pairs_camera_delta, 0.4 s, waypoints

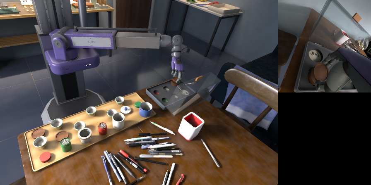R 244 -92 1101, -11 76 65, 16 65 -74, 47, tips 15 16 122, 23 79 123, 6 77 123, -8 29 64, -17 31 56. Base. Camera 682, 10 -76 -64

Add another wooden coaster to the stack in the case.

position x=-2 y=+3 z=+3 rotation rx=+0.1 ry=+0.1 rz=-0.1 grip=-15 thumb thumb_x=+1 thumb_y=+14 thumb_z=-3 index index_x=+0 index_y=-6 index_z=+1 middle middle_x=+0 middle_y=-9 middle_z=-2 ring ring_x=+0 ring_y=+0 ring_z=-1 little little_x=+1 little_y=+0 little_z=+1 | base forward=+0 left=+0 turn_left=+0.0
